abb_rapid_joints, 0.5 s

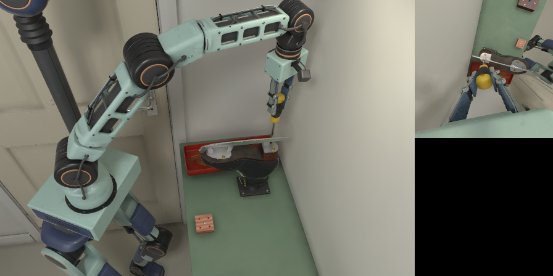R joints -32 33 13 58 -8 88 75, 478 366 1193, 2 0 -100, -53 -85 -1, 32. Torso joints 388. Base. Camera 539 -384 1891, -23 61 -76, 94 35 0
MoveAbsJ [-32.2,33.4,13.4,58.5,-7.9,88.2,75.4], vmax, fine, tool0;
g_MoveTo 31.6;
Set_torso [388.1];
Set_base [0.0,0.0,0.0];

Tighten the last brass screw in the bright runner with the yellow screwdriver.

MoveAbsJ [-31.2,33.8,16.0,55.7,-9.6,90.9,60.7], vmax, fine, tool0;
g_MoveTo 0.2;
Set_base [-0.1,-0.1,0.0];
